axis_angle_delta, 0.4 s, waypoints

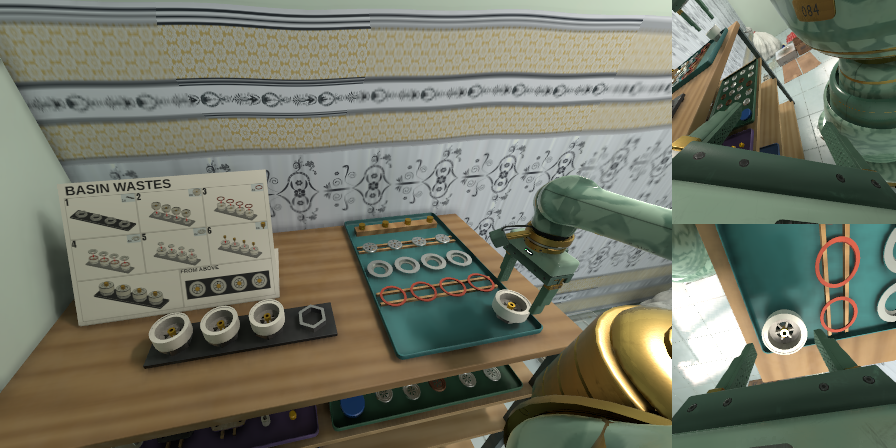R 205 -608 82, 0 0 -100, 85 -53 0, 79. L 272 37 -18, -35 -82 -45, -53 57 -63, 110. Base. Head -43 33. Camera 169 -61 505, 61 -57 -54, -68 -73 0

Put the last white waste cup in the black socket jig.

right position: 0.1 0.0 -3.8; rotation: -0.97 0.19 0.13 0.2
left position: 0.0 0.0 0.0
base: 0.0 0.0 0.0
